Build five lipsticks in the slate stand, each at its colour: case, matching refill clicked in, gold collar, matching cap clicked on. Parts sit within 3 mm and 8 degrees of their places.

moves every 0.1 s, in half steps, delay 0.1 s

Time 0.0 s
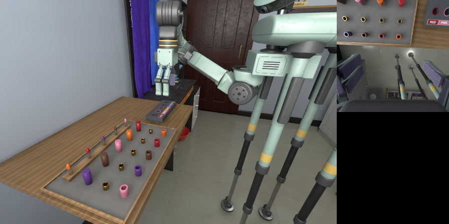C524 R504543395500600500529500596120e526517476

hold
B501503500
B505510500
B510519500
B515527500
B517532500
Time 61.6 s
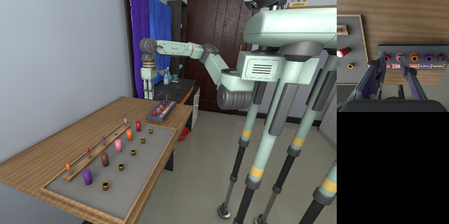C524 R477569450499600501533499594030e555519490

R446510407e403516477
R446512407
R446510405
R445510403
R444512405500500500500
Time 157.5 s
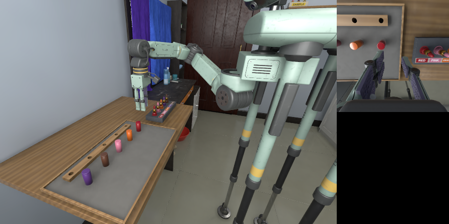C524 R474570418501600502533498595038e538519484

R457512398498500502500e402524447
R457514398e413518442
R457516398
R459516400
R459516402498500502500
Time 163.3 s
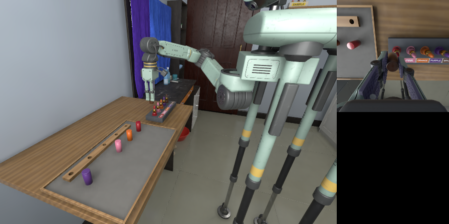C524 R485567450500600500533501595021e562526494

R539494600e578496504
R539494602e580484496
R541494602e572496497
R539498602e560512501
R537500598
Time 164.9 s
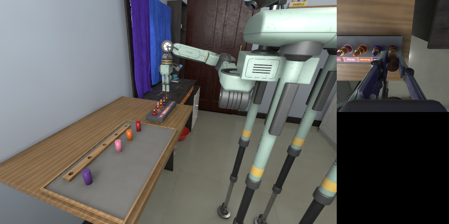C524 R502571494500600500533500595021e590533495

R500526500
R500520500
R500512500
hold
hold
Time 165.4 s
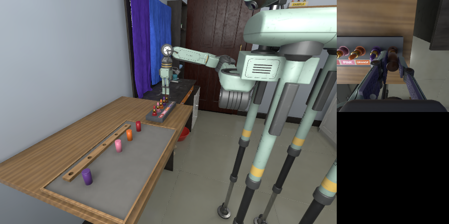C524 R502576494500600500533500595021e590536496

hold
R500504500500500498500
R500508500
R500514500500500498500
R500518500
R500520500
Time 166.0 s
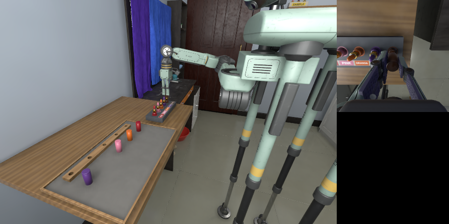C524 R502578494501600500533500595021e590536496

R500520500
R500518500
R500516500
R500514500
R500518500
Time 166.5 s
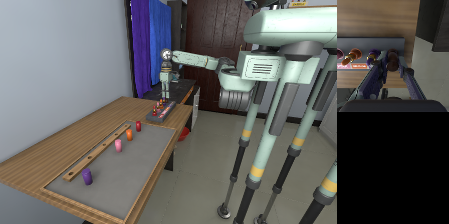C524 R502582494501600500533499595021e590539496

hold
hold
R500508500
R500502500
R500500500
hold
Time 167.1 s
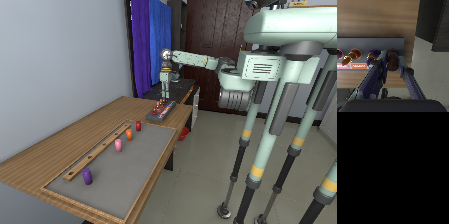C524 R502582494501600500533499595021e590539496

hold
R500500500500500500516
hold
hold
hold
hold
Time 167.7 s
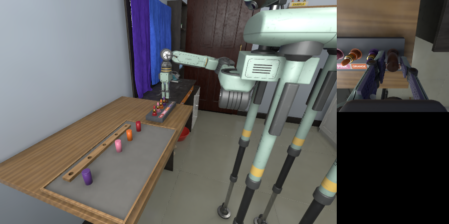C524 R502582494501600500533499595038e590539496

hold
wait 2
R500486500
R500468500
R498444496
R495430486
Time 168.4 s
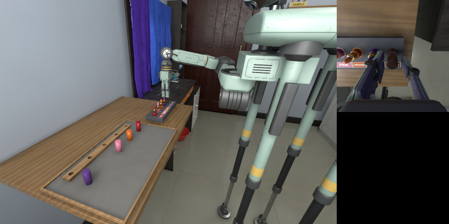C524 R502579494501600500533499595038e590537496

R482448451
R468478418e462468496
R461496404
R459500398
R461502400
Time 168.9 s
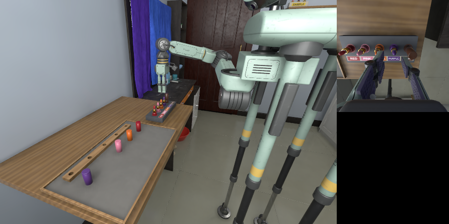C524 R496568479501600501533499595038e582528495

R461504398
R463506400
R461506398e429476487
R461506400e427476482
R461506400e423478478
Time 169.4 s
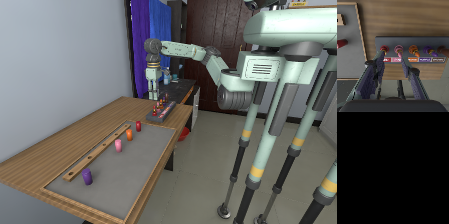C524 R485569448502600501533499595038e559521492

R461508398e419482474
R461508400e411502474
R461508402e405518473
R459508400498500502500e408510464
R461508400
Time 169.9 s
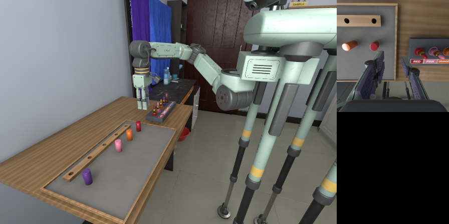C524 R475571424502600500533499595038e540520485

R463506402
R461506400e411516444
R461508402e413526442
R461510400
R461510398
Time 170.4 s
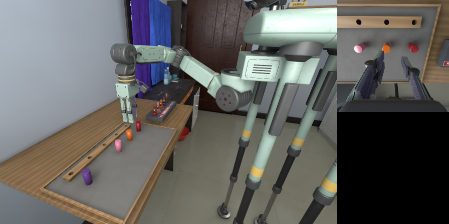C524 R465573396501600500533500594037e515522470

R461510400
R461510400
R461508402
R461508402
R461512402
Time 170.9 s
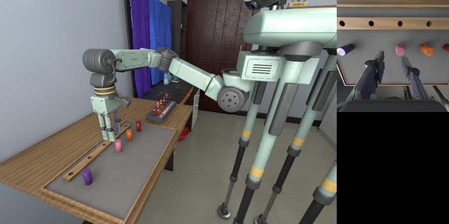C524 R454576368501600500533499594038e498523447

R461514404
R464514410
R468516418
R477518443500500504500
R486518467
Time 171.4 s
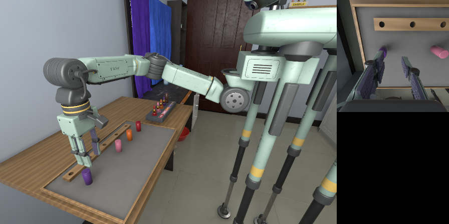C524 R445579343502600500533499594038e488527421

R493512488
hold
hold
hold
R498510502
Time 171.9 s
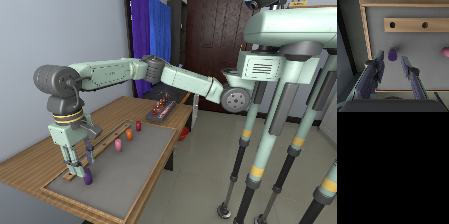C524 R443582339500600500533500594038e488528417

R498520502
R498532500
R500538500
R500534500
R500526500
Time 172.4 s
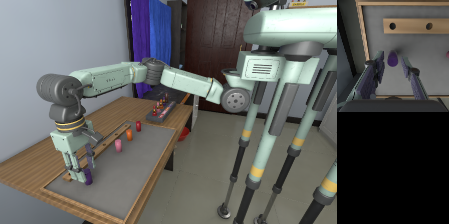C524 R443588339500600500533500595037e487531418

R500514500
hold
hold
hold
R500500500500500500475
hold
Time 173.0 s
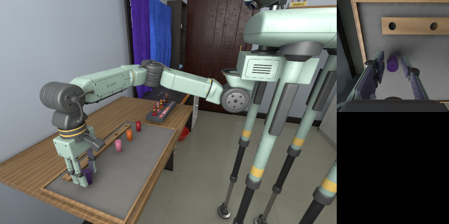C524 R443592339500600500533500594038e486533418

hold
hold
hold
hold
hold
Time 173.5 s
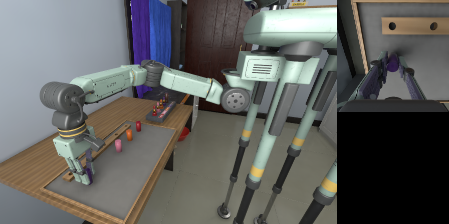C524 R443592339500600500533500595022e486533418

hold
hold
hold
R500492498
R500476498
R504458508
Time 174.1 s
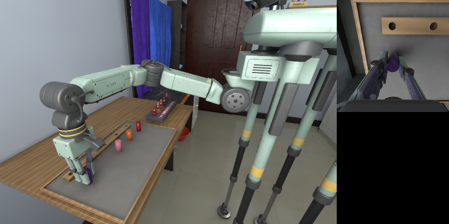C524 R443591339500600500533500594021e486532418

R509442524
R520444551
R530462580
R537478598
R541484604
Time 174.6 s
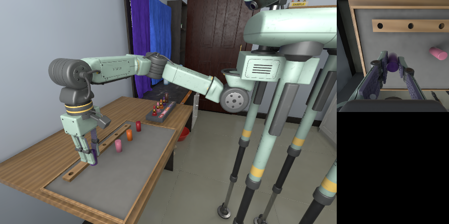C524 R447579349499600500533500595021e490525429

R541486604e547484598
R539488602e552486593
R541488604e556494591
R541488604e560496585
R541488604e566498581
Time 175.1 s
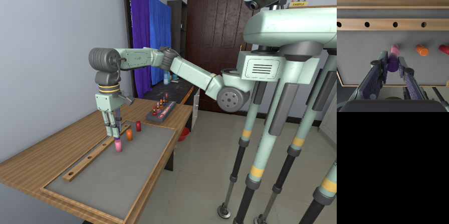C524 R458575377499600500533501594021e503522456

R539488602e570502577
R539490604e575506574
R541490604e579508570
R541490604500500498500e581512564
R541490604e583514558
